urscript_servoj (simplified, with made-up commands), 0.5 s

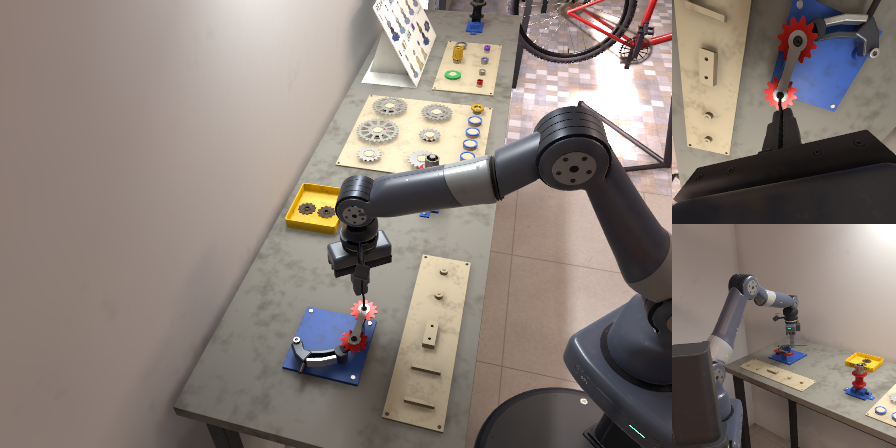R joints 41 46 63 -1 71 61, 474 -362 105, -1 -1 -100, 98 -20 0, 3. Torso joints 512. Base. Camera 838 255 929, -34 -66 -67, -87 49 -4
servoj([0.7143, 0.7971, 1.0958, -0.0112, 1.2471, 1.0579])
rq_move(248)
set_torso([0.512])
set_base([0.000, 0.000, 0.0000])

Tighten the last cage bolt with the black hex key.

servoj([0.7097, 0.7826, 1.0813, -0.0113, 1.2765, 0.9474])
rq_move(254)
